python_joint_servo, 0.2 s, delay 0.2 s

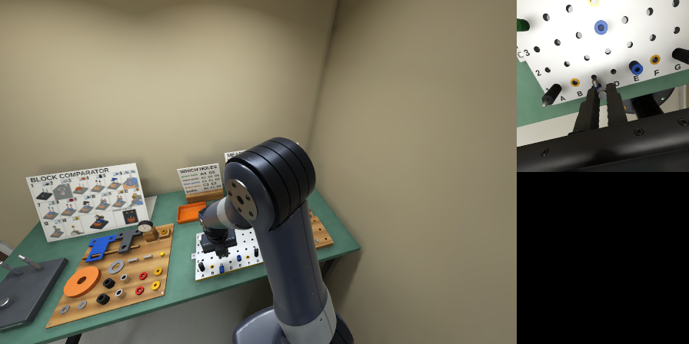R joints -30 29 108 0 44 30, 367 178 68, -1 -1 -100, 1 -100 1, 13. Torso joints 545. Base. Camera 24 132 706, 76 -20 -61, -25 -97 0
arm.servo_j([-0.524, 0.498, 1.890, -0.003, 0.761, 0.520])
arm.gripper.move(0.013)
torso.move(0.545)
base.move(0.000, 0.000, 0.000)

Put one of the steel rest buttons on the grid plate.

arm.servo_j([-0.557, 0.566, 1.872, 0.007, 0.706, 0.546])
arm.gripper.move(0.000)
